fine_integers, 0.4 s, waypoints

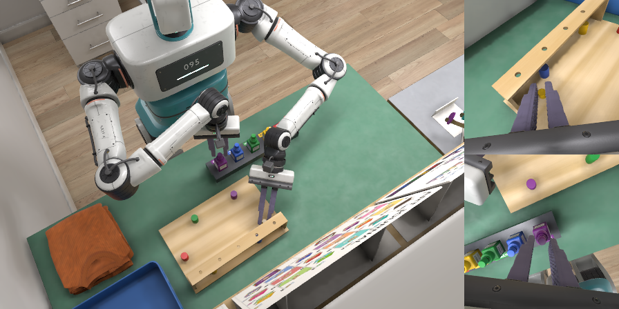R 308 -19 129, 0 0 -100, -49 -87 0, 26. L 545 -2 40, 55 -50 -67, -67 -74 0, 14. Base. Camera 836 -251 1178, -42 22 -88, 51 86 -3
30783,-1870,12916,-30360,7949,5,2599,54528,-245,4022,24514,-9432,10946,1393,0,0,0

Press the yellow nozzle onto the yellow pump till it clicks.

37723,-2913,12885,-28958,12080,122,3599,49352,3973,7838,23796,-11542,9748,0,-14,-1,0
